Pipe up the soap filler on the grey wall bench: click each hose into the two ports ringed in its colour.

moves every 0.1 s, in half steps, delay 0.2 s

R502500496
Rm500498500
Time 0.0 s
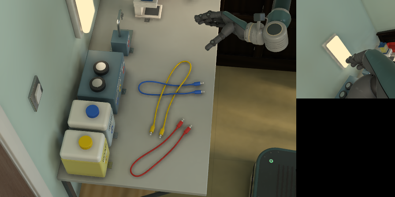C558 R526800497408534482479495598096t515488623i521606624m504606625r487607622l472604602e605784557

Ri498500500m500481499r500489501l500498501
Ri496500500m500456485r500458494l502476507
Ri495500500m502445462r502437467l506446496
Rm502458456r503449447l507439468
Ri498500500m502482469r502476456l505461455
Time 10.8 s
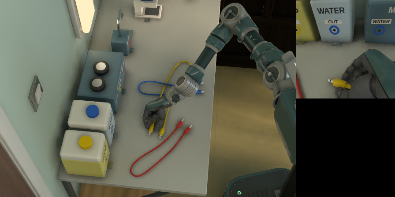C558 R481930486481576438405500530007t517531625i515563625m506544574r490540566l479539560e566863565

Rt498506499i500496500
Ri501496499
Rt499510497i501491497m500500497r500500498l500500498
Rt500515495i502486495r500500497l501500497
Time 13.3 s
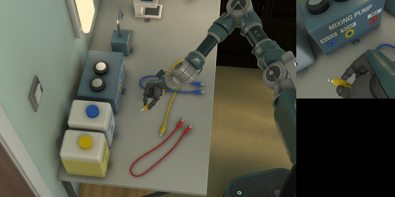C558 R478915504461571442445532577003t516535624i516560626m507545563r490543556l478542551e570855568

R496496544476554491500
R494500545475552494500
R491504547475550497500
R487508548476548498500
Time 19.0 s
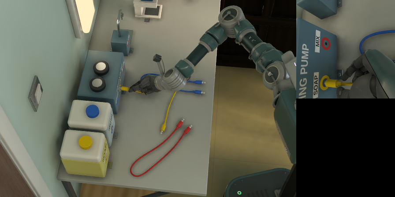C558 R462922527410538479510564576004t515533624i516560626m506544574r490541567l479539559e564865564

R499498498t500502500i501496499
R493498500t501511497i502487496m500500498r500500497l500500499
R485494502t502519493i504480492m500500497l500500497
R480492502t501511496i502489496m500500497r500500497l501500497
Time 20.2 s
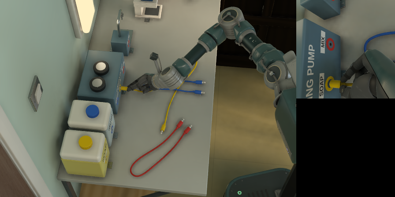C558 R459921527410540480511564576000t511537624i516555626m506544567r490540560l479540553e562866563

Rt503504499i501494498m500500503r500500502l500500502
R481492495t503507498i501491497
R480492493l500499502
R477492493m500500501r500500501
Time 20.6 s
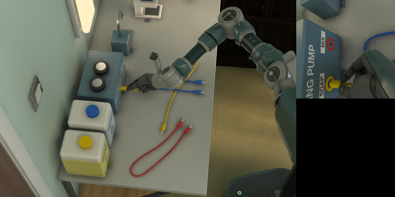C558 R459921527411540480511564576000t513537624i516555626m506544568r490541560l478540554e562866563

R474492495
R471490494
R474492495
hold
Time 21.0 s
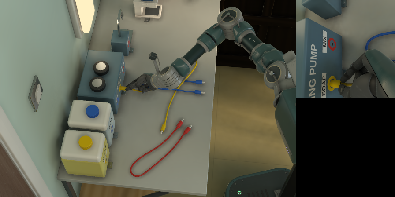C558 R458920528410540480512564576000t514537624i516555625m506544569r490541561l478540556e562867563

hold
R483494494
R488496496
R496498498
R503500498
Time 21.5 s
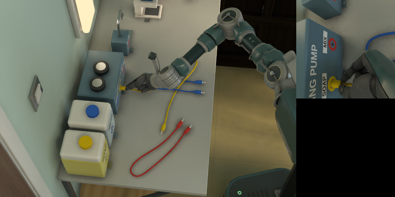C558 R458920528411540480512564576000t513538624i516555625m506544569r490541561l478540556e561867563

R505500497
R506498494t502508498i502491497l501500500
Rt502509498i502490497
Rt501510497i502488496m500500499r500500499
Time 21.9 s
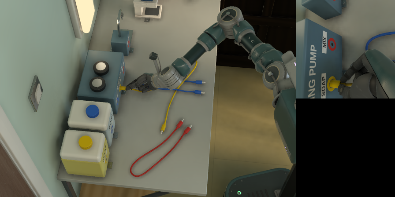C558 R459920528410539480511564576000t514537624i516555625m506544569r490541561l478540556e562866563

Rt501511496i502487495l500501499
Rt501512496i502486495m500500498r500500498
Rt501513495i502485494l500501499
Rt501511496i502487495
R505500497t500502499i500498498m500500502r500500502l500500502
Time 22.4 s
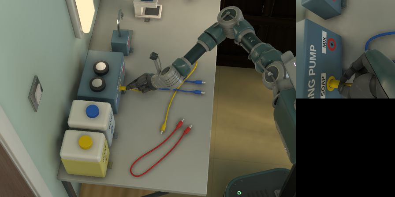C558 R459920528410539480510564576000t515538624i516554626m506544567r490541560l479540554e563866564

R517494497t500491500i499509499m500501504l500498503
R537482499t500488501i499513500m500501504l500499503
R557468498503492498500t500488501i499514501m500500502r500500503
R568458497511478496500i499507501m500500502r499500503l500500502
R568456489516464492500t500498500
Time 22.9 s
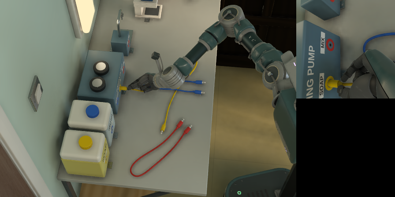C558 R462919527410538479510565576005t515532624i516561625m506545571r490541562l478539557e565864565

R559462486521454492500m500500502r500500502
R548468483524450493500r500499501l501500501
R540470481525448495500m500499501
R536472478525448495500m500499501
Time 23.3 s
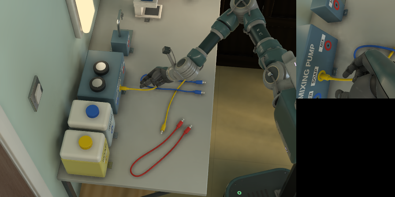C558 R475911526418545465496557582015t515526625i515568626m506544573r490541565l478539559e575850569

R533474478526448496500e541454503
R531476477527448498500
R528476476527448502500
R530478475528446504500
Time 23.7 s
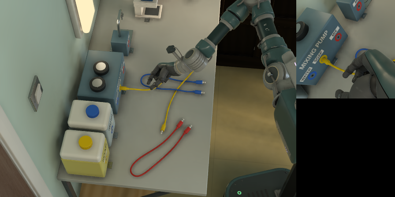C558 R483907521436555447467543584014t515526625i515568626m506543574r490540566l479539559e583839570

R530478475527448507500
R530478473527448507500
R531478470527448510500
R531480470525448511500
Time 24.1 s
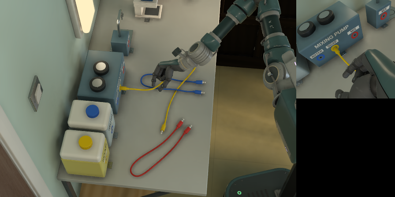C558 R489902516455565438437526573014t515526625i515568626m506543574r490540566l479539559e589831569

R532484467524450513500
R531492465520456514500e514488496
R529502462516464511500e512514504
R521514464510476508500e506534510
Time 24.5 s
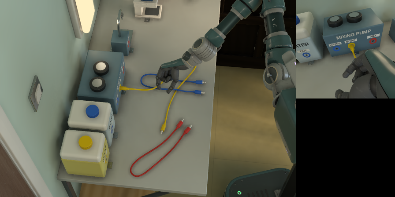C558 R495899511472573438414510550014t515526625i515568626m506543574r490540566l479539559e592822567

R511524468
R504524476501496502500
hold
R502504496
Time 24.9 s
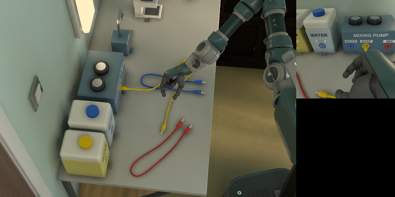C558 R500901504479577439406501533014t515526625i515568626m506543574r490540566l479539559e593828569

hold
hold
B500500499
B502500491
B505500475
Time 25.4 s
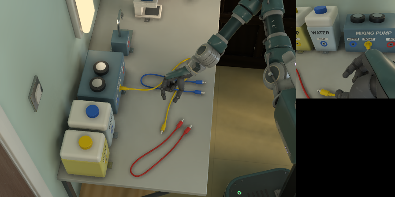C558 R500903503479577439406500533014t515526625i515568626m506543574r490540566l479539559e592830569

B510500456
B513500441
B515500432
B515500428
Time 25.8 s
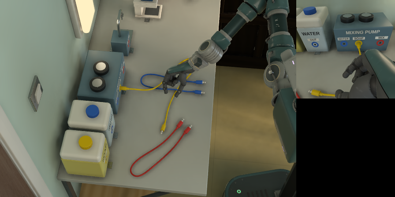C558 R502903511474577441409500540014t515526625i515568626m506543574r490540566l479539559e598830570

B515500430
B514500438
B511500451
B507500467
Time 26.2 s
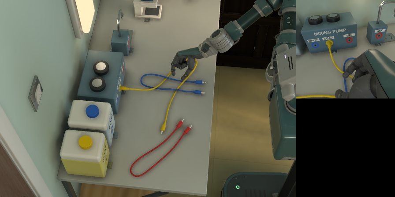C558 R510903532463577447418500557014t515526625i515568626m506543574r490540566l479539559e615830571

hold
hold
hold
hold
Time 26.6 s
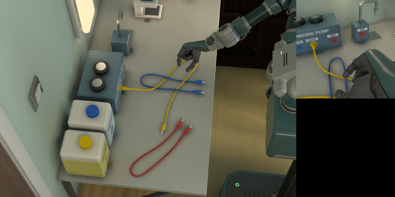C558 R515903540459577450423501564014t515526625i515568626m506543574r490540566l479539559e625830570

hold
hold
R496494481500494500500
R489492462500488500500
R475500435500480500500
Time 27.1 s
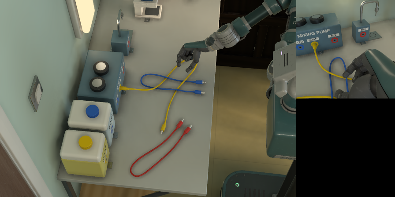C558 R515903539459577450423500564014t515526625i515568626m506543574r490540566l479539559e625830570

R465512418500474500500
R457520405500470500500
R455524401501470502500
R455528401501472502500
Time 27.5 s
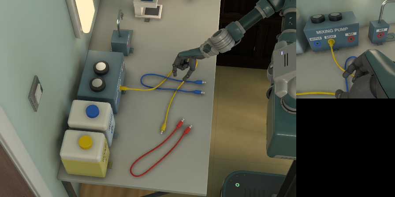C558 R510904526467577445414501552014t515526625i515568626m506543574r490540566l479539559e618834573

R458532406501476502500
R465538418500482500500
R474542434500488500500
R484540454
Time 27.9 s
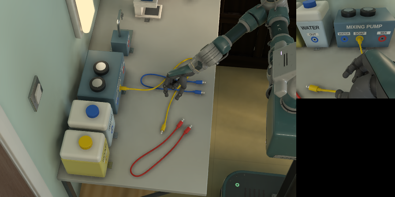C558 R501910507477576440406500535014t515526625i515568626m506543574r490540566l479539559e604857576

R491534470
R496520486
hold
hold
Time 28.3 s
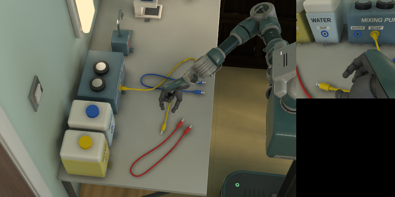C558 R498918499480576439405500531014t515526625i515568626m506543574r490540566l479539559e596872574

hold
R492514475
R480530451e462554479
R473542439502500499500
R475540447
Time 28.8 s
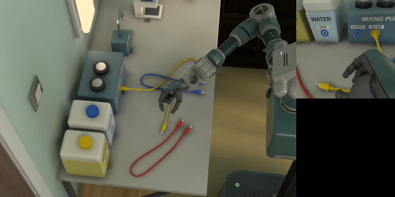C558 R497919498480577439405500532014t515526625i515568626m506543574r490540566l479539559e594875573

R487538463
R496532481
R500526496
R501520497
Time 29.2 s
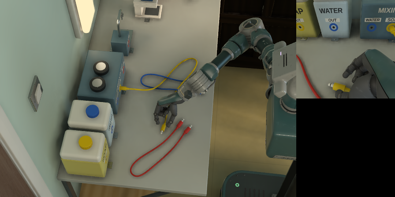C558 R493927487480577439405500531014t515526625i515568626m506543574r490540566l479539559e586888567

hold
hold
Rt499503500i500496500
R502504499t498505500i500494500
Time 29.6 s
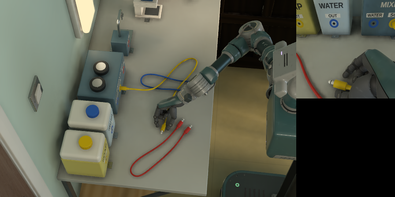C558 R492930487479577439405500532014t516526624i515568626m506543574r490540566l479539559e586890566

Ri500494500
R503504498t498505500i500493500
Rt499505500i501493500
Rt499505500i501492500
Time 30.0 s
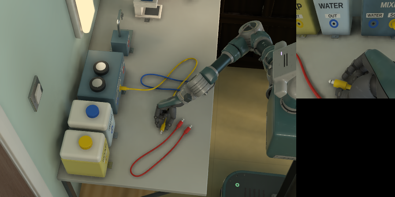C558 R492930487480577439405500532009t516530625i515563626m506543574r490540566l479539559e586890566

Rt499506499i501492499
Rt499506498i501493497
Rt499511496i501488495m500500497r500500498l500500498
R501492495500502500500t500519493i503481492r500500497
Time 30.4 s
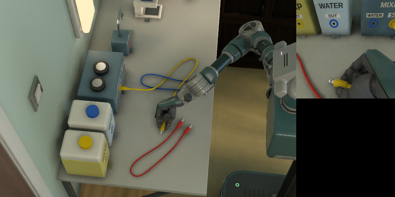C558 R492930487480577439405500532004t517532625i516559627m506543574r490540566l479539559e586890566

R498470492500504500500t501528489i505474488m500500497l501500497
R489448481498512497500t501524491i504477490m500500497r500500497
R480442470496524489500t502516495i503484494m500500497r500500497l501501498
R473450455492536484500t501514496i502486495m500500497l500500498
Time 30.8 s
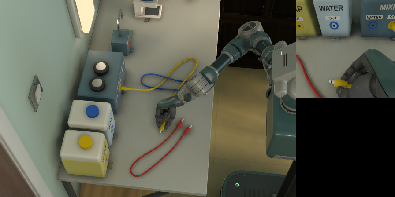C558 R492927486479577440406500534002t516533624i516558626m506544571r490540563l479539557e586890566

R470464453489544481500t502514496m500500497r500500497l500500498
R468474451486548480500t503517494i502483493m500500497l500500498
R468480451486548480500t503520493i503481492m500500497r500501497l500501498
R468486451484548481500t503517494i502483494m500500497l500501498
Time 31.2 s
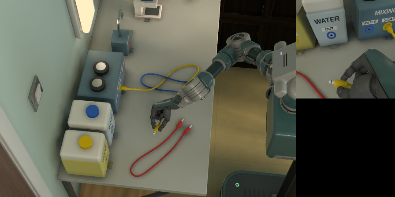C558 R486918479472576441418514556003t515533625i516558626m507544567r490540560l479539554e573897558

R470492453484550484500t503520493i503481492r500501498
R470496453480550486500t503518494i503483494m500501498r500501498l500501498e432510429
R471496452478550487500t503512496i502487495e430490442
R470498453478548490500r500501499l500501499e432478450
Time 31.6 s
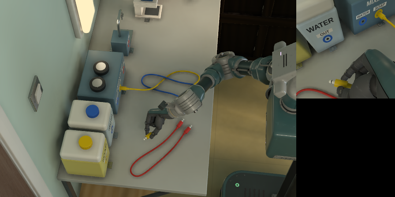C558 R479915469462573443444530577002t515533624i516558626m507544564r490541557l478541552e558905541

R468502451478548490500r500502500e437478449
R467504452477548493500t503513496e443476448
R466504451476548496500i502488496e447476446
R463508450477548497500e452476447
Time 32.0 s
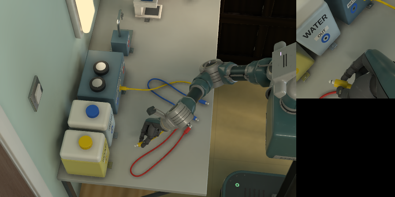C558 R472915460449568447474546585004t516533624i516558626m507545563r490543556l478542551e544903530

R456512450478546499500e454474446
R452516454479538501500e458468453
R449520461484528500500e461462463
R450520474491518501500t501515495i503484494e467460476
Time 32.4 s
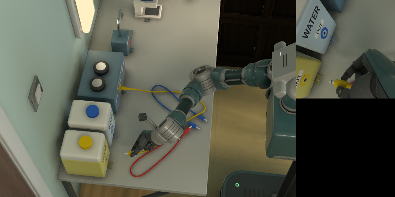C558 R463917451434561457502559581004t516533624i516558626m507545563r490543556l478542551e534898519

R454518486496508500500t501518494i503481493e473462486
R469512495t502521493i504479491e482472497
R487506498t502523492i504476490
Rt502516495i501483493r499500499
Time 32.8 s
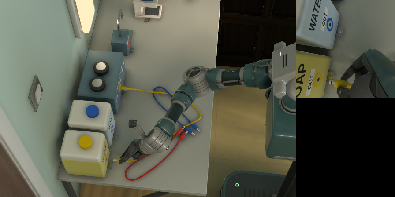C558 R453921446429559461510564576003t515533624i516558626m507545563r490543556l478542551e527890513

Rt503513496i496489495
R501498497i499488495
hold
R501498497500502500500
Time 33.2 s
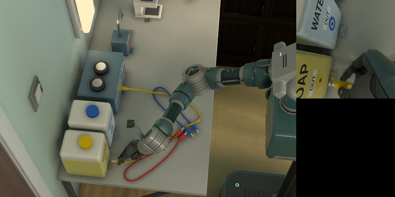C558 R452922446429559460510564576003t512532624i517557625m507545563r489543556l478542551e526889513

R496496498499510491500e486482485
R491492496497520483500e475464470
R485488495497528479500t504516495i502486495e470452462
R487490494498528480500t504514496i502487496e472454461
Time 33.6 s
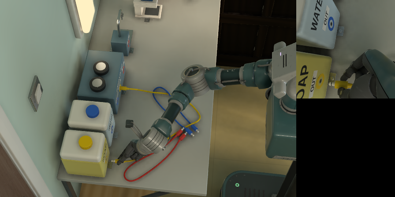C558 R451921446430561463516564575003t512532624i517557625m507545563r489543556l478542551e525888512

R493492497499518487500i501487496
R499496498
hold
hold
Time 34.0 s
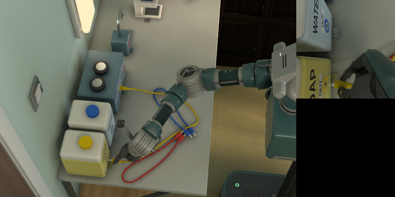C558 R449920446433568472534562571003t513532624i517557626m507545563r489543556l478542551e520879506

hold
hold
hold
hold
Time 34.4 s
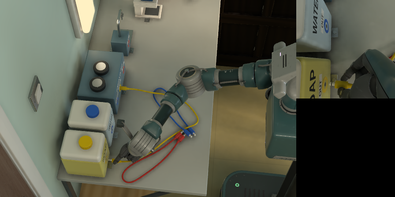C558 R449920446433568472534562571004t513532624i516557626m507545563r489543556l478542551e520879506

R495498499
R487498498e492480495
R486498499501498502500e493478500
R488498500500494504500e494480506
R492502502501492506500
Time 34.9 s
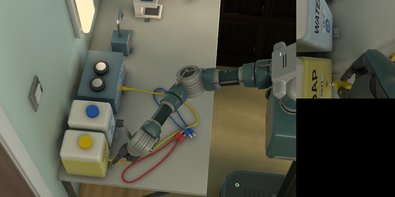C558 R448920446433568472534562571004t513532624i516557626m507545563r489543556l478542551e520878505

R493500504501492509500
Rt504516495i503484494
Rt504518494i503482493
Rt505521493i504479491
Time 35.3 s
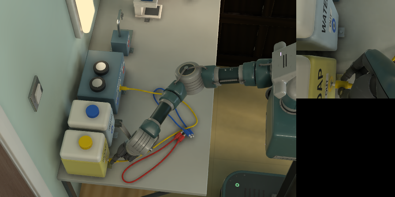C558 R446920447431566470528563572003t512533624i516558626m507545563r489543556l478542551e519876507

Rt505523492i504477490
Rt506526490i505474488
R496498498t508534484i507466481
R492494498t508535483i506465480
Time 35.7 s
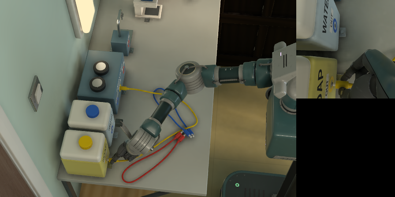C558 R446920447431565469527563572003t511533624i516557626m507545563r489543556l478542551e520876508

R489492497t509535483i507464479
R486492497
R487492494
hold
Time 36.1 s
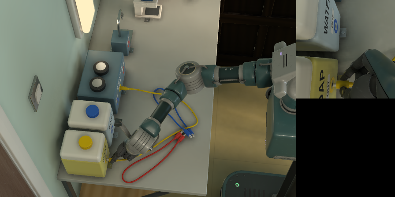C558 R445920447431566469528563573001t509535623i516558626m507545563r489543556l478542551e519876508

hold
R494494494
hold
Rt510534484
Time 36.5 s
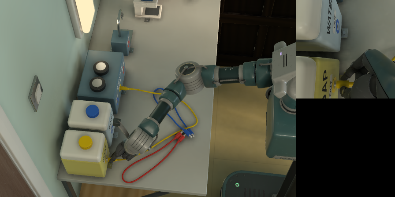C558 R444920447431566469528563573001t509536623i516558626m507545563r489543556l478542550e519875507

R500498496t508526490i505472487m500500502r500499502l500499501
R505500497501500502500t506508498i501491496m500500504r501498506l501499503
R514504496503504512500t506495501i499504499m500498508r500499506l501498508
R521508492506506526500t506494501i499506499m500499509r500498508l501499505
R530510491509508534500t505494501i499506500r500499507e507512512
R532508490507508535500i499505500m500500502r500499505l500500502e501498509
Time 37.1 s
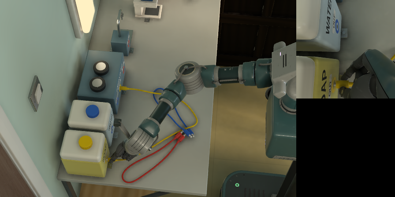C558 R445920447429564470527563573003t511534624i516560626m507544567r490541560l478540554e519876507

R529510490507508535500t500499500i500501500m499500501r500500504e497490502
R524510490506506534500e495490496
R516506492504504523500r500501502l501500501e497492495
hold
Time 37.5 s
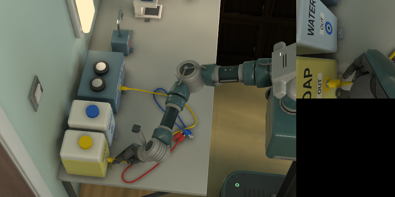C558 R449921446415547478516564575011t516529625i515566625m507543573r490540567l478540558e520876509

R502500499
Rr501500500
Rr501500499
hold
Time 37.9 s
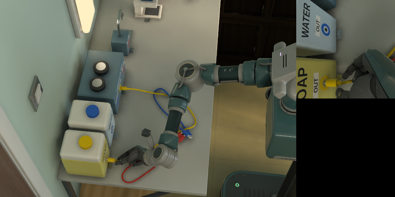C558 R451922446410538480510564576010t516529624i515565625m506543574r490540569l479540559e519875509

Rr500501499
Rr500501498
hold
Rr499500499
